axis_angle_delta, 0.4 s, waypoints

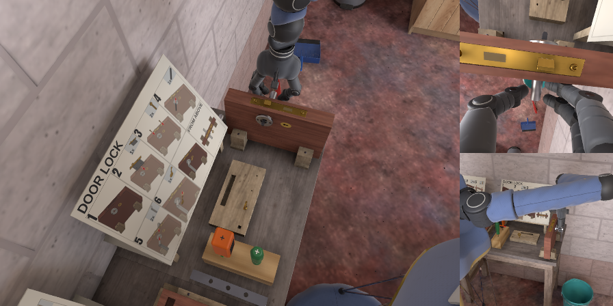R 658 -364 970, 5 0 -100, 92 38 5, 27, tips 0 -26 177, 15 24 178, -15 24 178. Base. Camera 355 164 1769, 32 -34 -89, -79 -62 -5

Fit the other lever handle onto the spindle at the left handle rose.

position: 0.5 -0.2 3.2; rotation: 0.88 0.34 0.34 1.5; gripper: 2.4; thumb: 0.0 0.2 0.0; index: 0.0 -0.2 -0.1; middle: 0.0 -0.2 0.0
base: 0.0 0.0 0.0
